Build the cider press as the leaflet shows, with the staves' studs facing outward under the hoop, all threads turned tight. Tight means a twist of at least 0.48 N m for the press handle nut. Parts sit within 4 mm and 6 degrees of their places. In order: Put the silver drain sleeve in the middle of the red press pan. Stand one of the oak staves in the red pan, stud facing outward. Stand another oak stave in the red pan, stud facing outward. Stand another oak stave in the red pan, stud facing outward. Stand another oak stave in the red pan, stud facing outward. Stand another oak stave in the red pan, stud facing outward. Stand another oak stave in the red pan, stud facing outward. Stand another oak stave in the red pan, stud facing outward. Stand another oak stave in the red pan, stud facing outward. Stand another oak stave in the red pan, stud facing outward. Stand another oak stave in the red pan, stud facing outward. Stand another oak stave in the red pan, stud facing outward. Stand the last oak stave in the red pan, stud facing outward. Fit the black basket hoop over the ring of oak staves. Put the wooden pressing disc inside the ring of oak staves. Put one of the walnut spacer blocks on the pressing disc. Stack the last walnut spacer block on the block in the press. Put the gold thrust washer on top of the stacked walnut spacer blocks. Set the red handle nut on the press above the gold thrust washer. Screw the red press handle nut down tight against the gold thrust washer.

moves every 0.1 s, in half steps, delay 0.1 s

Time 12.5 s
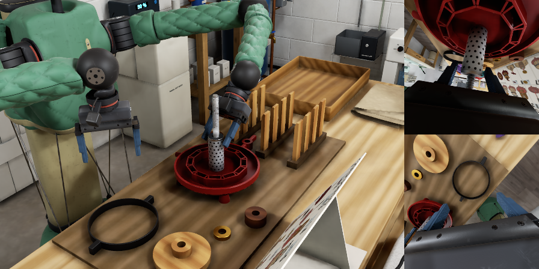C530 R443637469500600500402500481110e318603470 L503656518456567441580500440062e543603676

L526456526509500492500
L553464547517500486468e493462510
L586478564529500479500e488448511
L609486571537498473500e486446498
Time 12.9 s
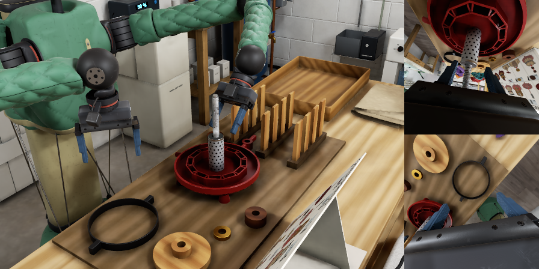C530 R443637469500600500402500481110e318603470 L511650525461575447580500440054e543597680

L617490563539498472500e484450483
L627490551542500470500e482452461
L631488536542500470500e480460438
L629486521540500470500e476462416
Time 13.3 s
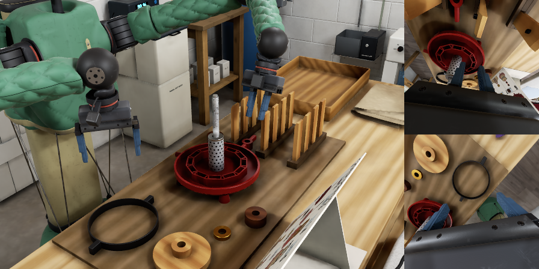C530 R443637469500600500402500481110e318603470 L536648536478593471580500441030e539585680

L627486508540498470500
L607490498532498474500
L581498494525500480500
L551510496516500488500
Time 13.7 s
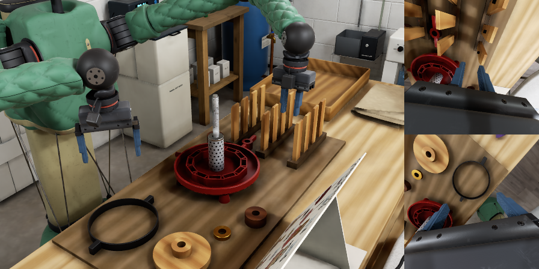C530 R443637469500600500402500481110e318603470 L563647537497600497581500441030e534577663

L521518500
L505518504
L501510504
hold
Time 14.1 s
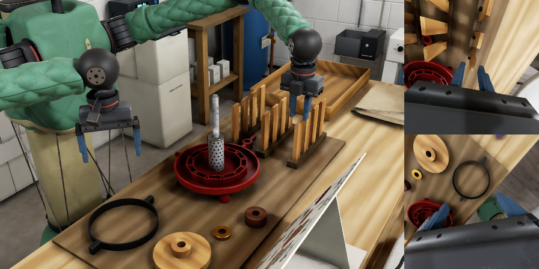C530 R443637469500600500402500481110e318603470 L566650537499600500581500441030e533579660

hold
hold
hold
L499508502
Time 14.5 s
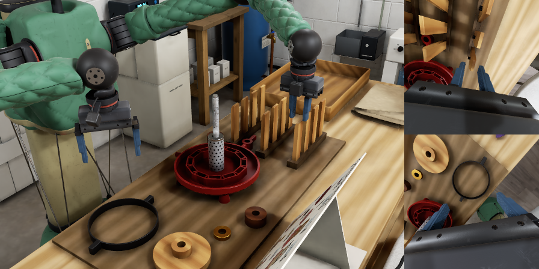C530 R443637469500600500402500481110e318603470 L565650536500600500581500441030e533579659

L499520502e499516475
L501532502
L500538500501502498500
L499538502
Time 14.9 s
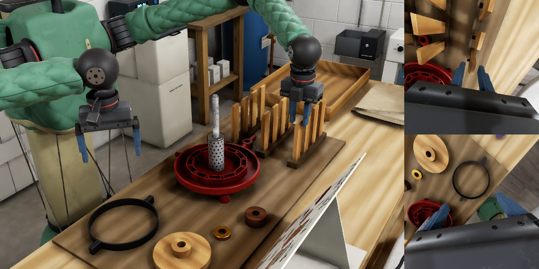C530 R443637469500600500402500481110e318603470 L566655536500600500581500441030e534579659

L499526502500500500470
L501510504
hold
L499496504
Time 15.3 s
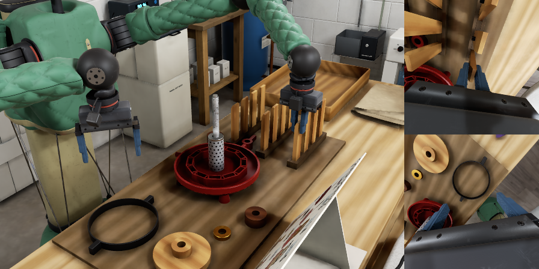C530 R443637469500600500402500481110e318603470 L566661536500600500581500441011e535583658

L499494504
L499478502
L499458502498502499500
L496434501498510499500e490486483
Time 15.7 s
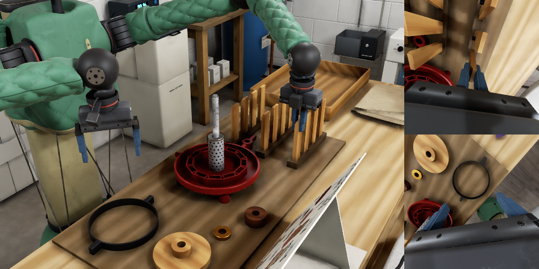C530 R443637469500600500402500481110e318603470 L566658536500600500581500441011e534582658

L488424499500520500500e486480477
L476434489500544500500e488492469
L464460481500568500500e495512465
L459478476502584501500e497520462
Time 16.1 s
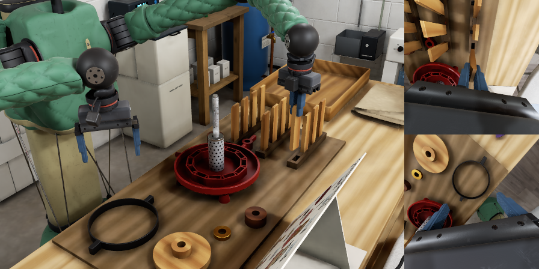C530 R443637469500600500402500481110e318603470 L561644533500600500559500419011e532577658

L453482474502594501500e497520460
L451484473500596500500e497522460
L451482475499596502500e497524462
L451482475499596502500e494520457
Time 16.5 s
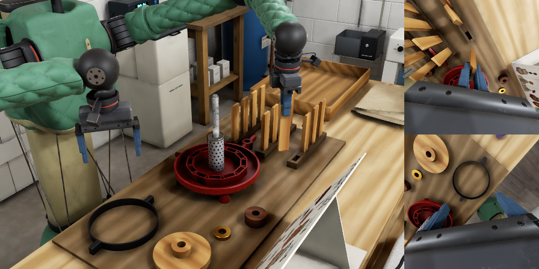C530 R443637469500600500402500481110e318603470 L551641527500600500494500400011e532579654

L451482473500596500500e494522457
L450484473500598500500e492522454
L451484473500596500500e492522454
L451482473500596500500e491520454
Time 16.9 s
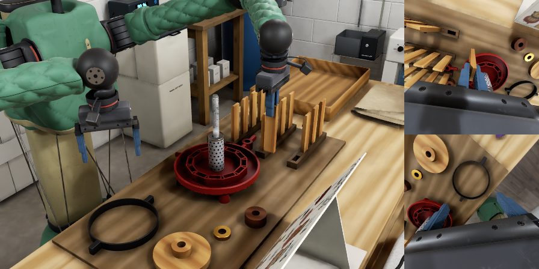C530 R443637469500600500402500481110e318603470 L542639522500600500436500423011e531580650

L451482473500598500500e489520451
L451484473500600500500e489522451
L451484473500598500500e489522451
L450484473500596500500e487520451
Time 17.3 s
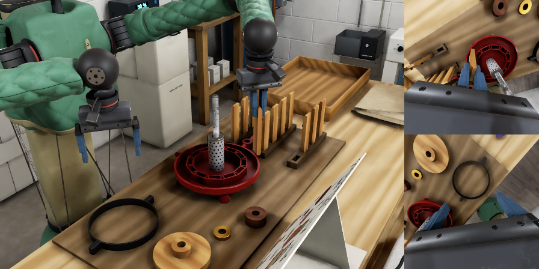C530 R443637469500600500402500481110e318603470 L532636515500600500401500483011e529582644

L453484476500594500500e487520452
L458494480500582500500e488524455
L467510484500564500500e491528458
L480534490500542500500e497534468
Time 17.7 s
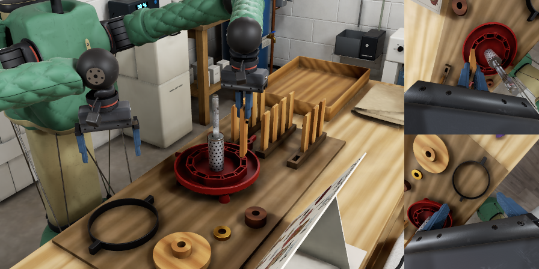C530 R443637469500600500402500481110e318603470 L522635509501600500413500549011e527585637

L490548497500522500500e501536475
L498544501500510500500
L497528503
L497510503
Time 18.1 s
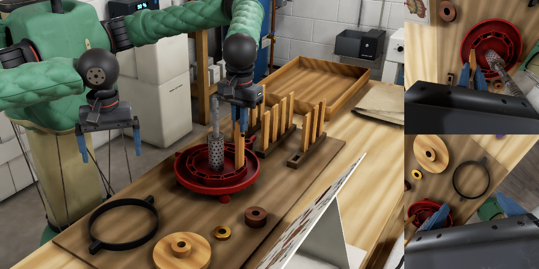C530 R443637469500600500402500481110e318602470 L520643508501600500419500559011e528588636

hold
hold
hold
hold
hold
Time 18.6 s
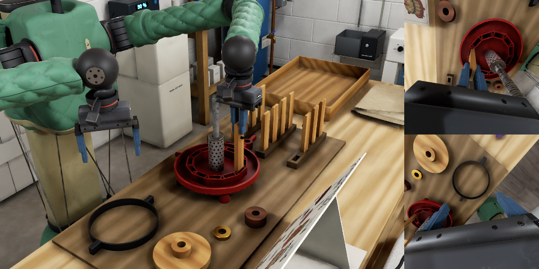C530 R443637469500600500402500481110e318602470 L520644508501600500419500559011e529589636

L501498502
hold
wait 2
L501498504
L501502502
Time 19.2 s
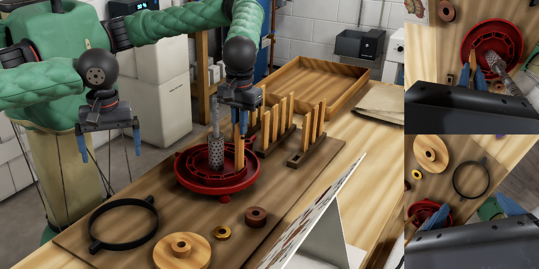C530 R443637469500600500402500481110e318602470 L520645508501600500419500559011e529590636

L501508502
L501510502
L501508504
L499508504498500499500
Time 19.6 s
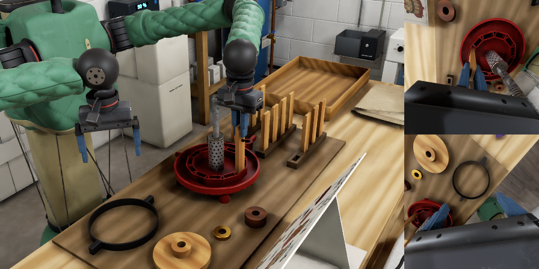C530 R443637469500600500402500481110e318602470 L521647508500600500419500559011e529591636

L499508504
L501508504
L501508502
L499508502
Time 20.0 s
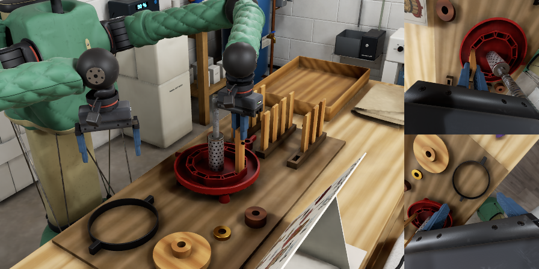C530 R443637469500600500402500481110e318602470 L521649508501600500419501559011e529592636

L499508502
L499508504
L501506504
hold
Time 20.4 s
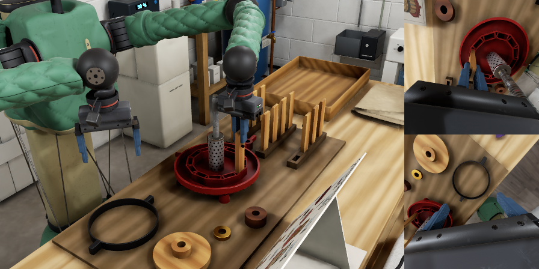C530 R443637469500600500402500481110e318602470 L521651508501600499419501559011e530593636

hold
hold
L499498502500500500500
hold
hold
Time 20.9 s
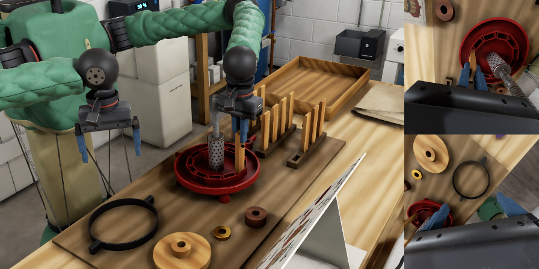C530 R443637469500600500402500481110e318603470 L521651508500600499419501559011e530593636

hold
L499496504
hold
hold
hold
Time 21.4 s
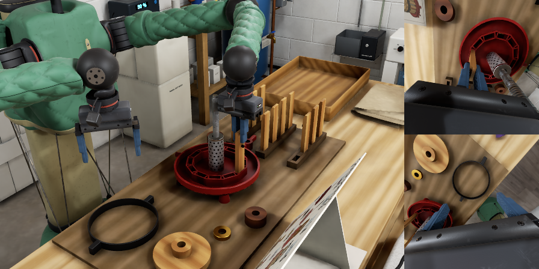C530 R443637469500600500402500481110e318603470 L521651508501600499419501559011e530593636

L499496504500500500516
hold
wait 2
L501494502
L501484502
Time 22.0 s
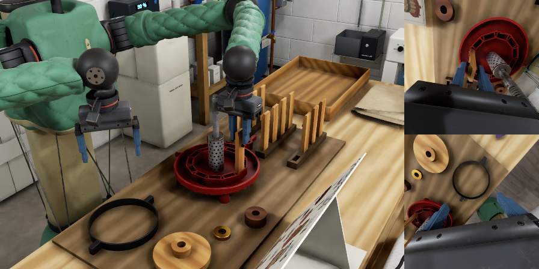C530 R443637469500600500402500481110e318602470 L520651508501600500419501559027e530593636

L501470504
L500450506
L504442514
L515456535e502488513
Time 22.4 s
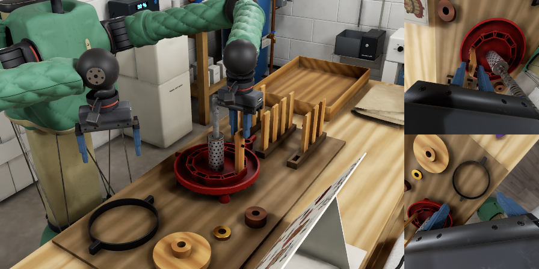C530 R443637469500600500402500481110e318602470 L521645509501600499419501559027e529591636

L528476560500500500503e515496535
L544490586e526506560
L554502603e534516578
L557512612e535522589
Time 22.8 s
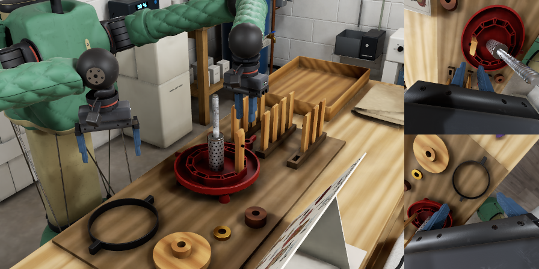C530 R443637469500600500402500481110e318603470 L526639519501600499419501559030e533588647

L554520609501500502500e529524586
L550520602e523524578
L544520592e519526572
L533522572e514526552
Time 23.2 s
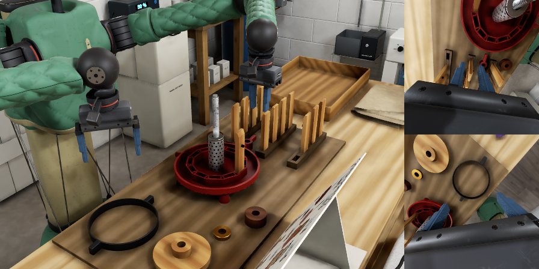C530 R443637469500600500402500481110e318602470 L538643542500600500419500559030e540591669

L522524546
R499496502 L510524524
L502522509
L499510502
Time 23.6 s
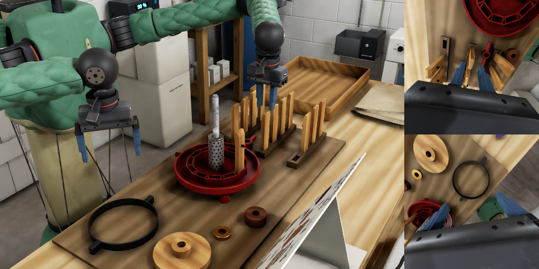C530 R443637469500600500402500481110e318603470 L543649552500600500419500559030e542595680

hold
hold
hold
hold
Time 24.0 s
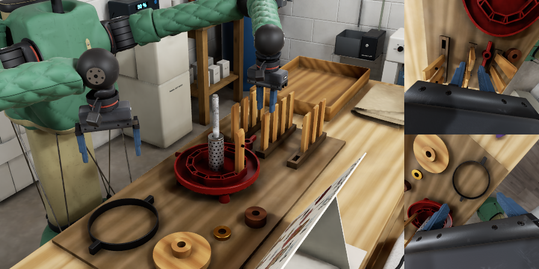C530 R443637469500600500402500481110e318603470 L544650552500600500419500559030e542596680

hold
L499498502
hold
L498498501
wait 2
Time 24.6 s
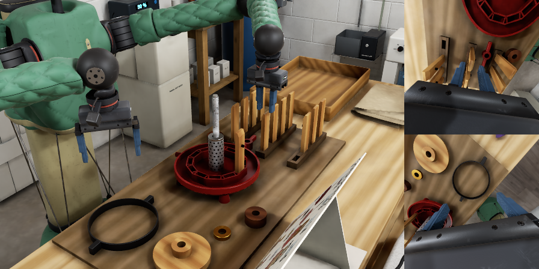C530 R443637469500600500402500481110e318603470 L543650552500600500419500559030e542596679

L501498504
L501508504
L499518504
L499532502
L501538502
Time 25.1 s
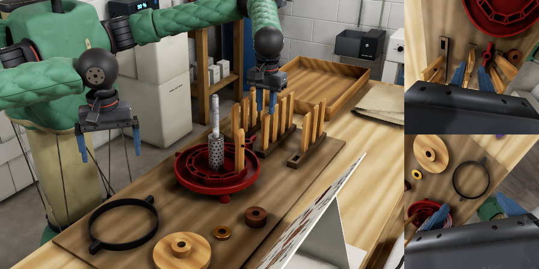C530 R443637469500600500402500481110e318603470 L543653552500600500419500559030e543598679

L501536504e503518484
L499524504500500500470
L499510504
L499502504
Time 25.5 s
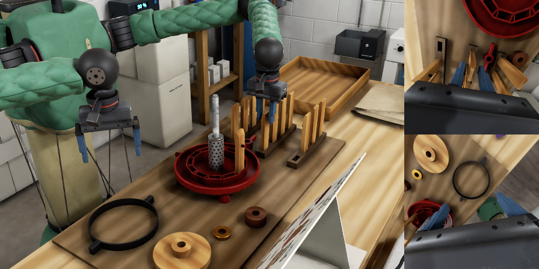C530 R443637469500600500402500481110e318603470 L544660552500600500419500559030e543599679

hold
hold
hold
L499494502
L499478502
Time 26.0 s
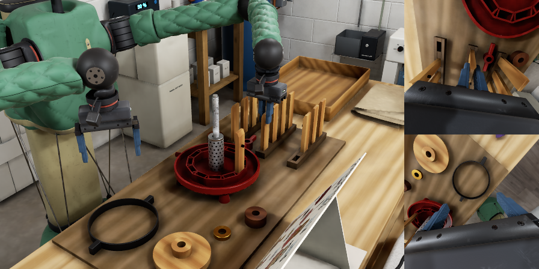C530 R443637469500600500402500481110e318603470 L543660552500600500419500559011e543600679

L498454501500498500500
L492420500500492500500e492472479
L485400496501482498500e488460478
L467400484501460498500e485456466
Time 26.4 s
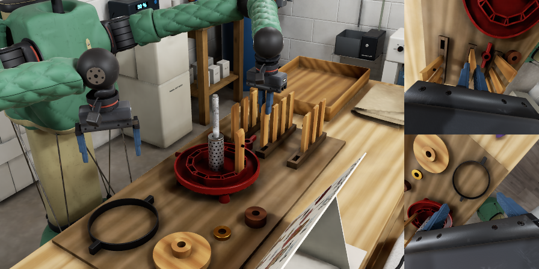C530 R443637469500600500402500481110e318603470 L542646551500600500415500553011e542593679

L454420472500438500500e482458453
L446434464500424500500e480458446
L443442459500416500500e477458441
L446446455498412499500e474458438
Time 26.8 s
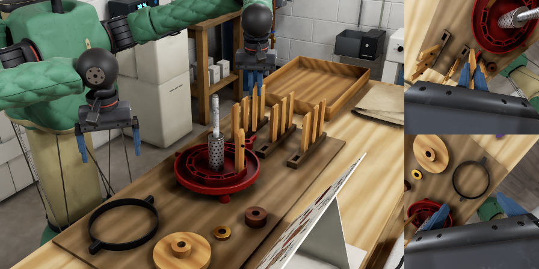C530 R443637469500600500402500481110e318603470 L531632544500600501400500504011e537582670

L451448455498414499500e472460438
L454446451498412501500e469460433
L459446448498414501500e466462430
L462446443498410499500e461462426
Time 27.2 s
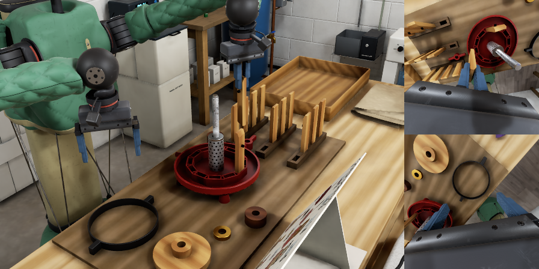C530 R443637469500600500402500481110e318603470 L522621533500600500417500444011e531572660

L467446442500410500500e458462423
L472446440500412500500e456464423
L476450439498414499500e454468422
L480452434498410499500e447472416
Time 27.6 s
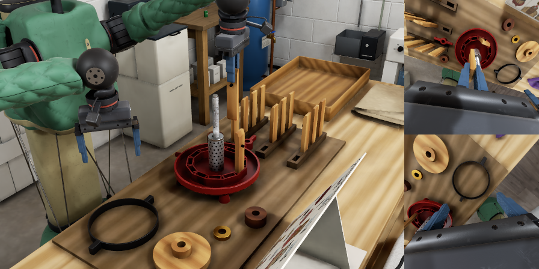C530 R443637469500600500402500481110e318602470 L515610519500600500469500405011e521562647

L485464435498412499500e447480416
L490488441498422499500
L494520450498436499500
L499566466500456500500e489532443
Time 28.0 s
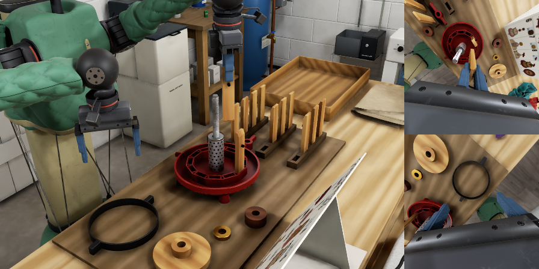C530 R443637469500600500402500481110e318603470 L513608506500600500524500403011e513558634

L500600479500470500500e503544455
L499614489498482499500e512552464
L499612496498490499500e517558470
L500596500e515556471
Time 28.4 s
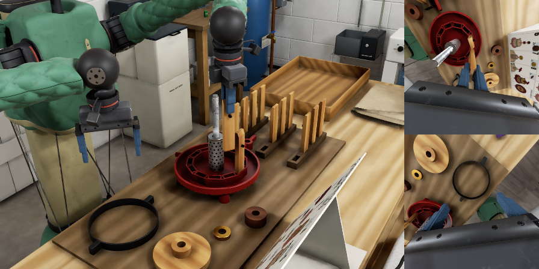C530 R443637469500600500402500481110e318602470 L513629502500600500539500408011e514563631

L498574501500498500500e510548472
L499550502e505538474
L497530503
L499512504
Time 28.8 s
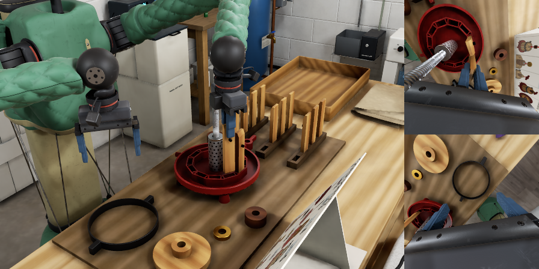C530 R443637469500600500402500481110e318602470 L512644502500600500541500409011e517571629

hold
hold
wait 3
L499498504
L499504504
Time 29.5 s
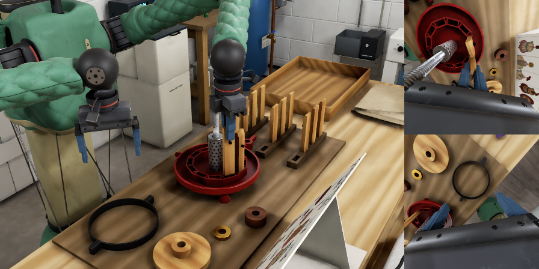C530 R443637469500600500402500481110e318602470 L512645502500600500541500409011e517571629

L501508504
L501508504
L501508504
L499508504
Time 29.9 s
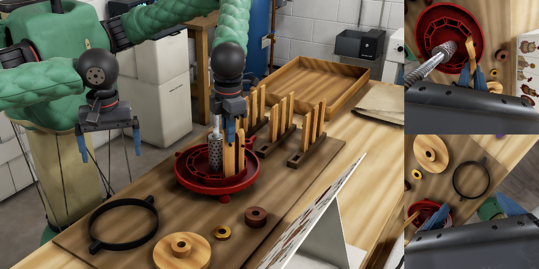C530 R443637469500600500402500481110e318602470 L513647502500600500541500409011e518572629

L499508504
L499508502
L501510502
L499510504
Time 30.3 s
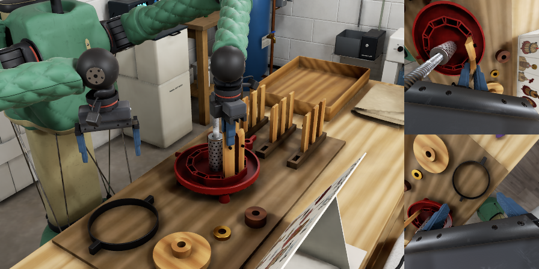C530 R443637469500600500402500481110e318602470 L512649502500600500541500409011e518573629

L499508504
L499508504
L499506504
hold
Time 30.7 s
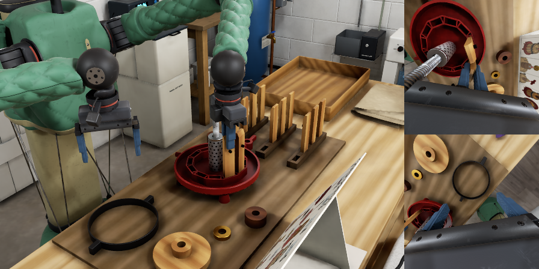C530 R443637469500600500402500481110e318602470 L512652502500600500540500409011e519574628

hold
L501498502500500500516
hold
hold
L499496504
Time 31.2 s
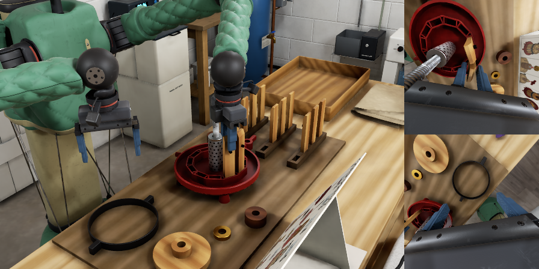C530 R443637469500600500402500481110e318603470 L513652502500600500541500409027e519575628

L499486504
L499468504e490498485
L500446506e487488488
L502426509500504500500e488486492
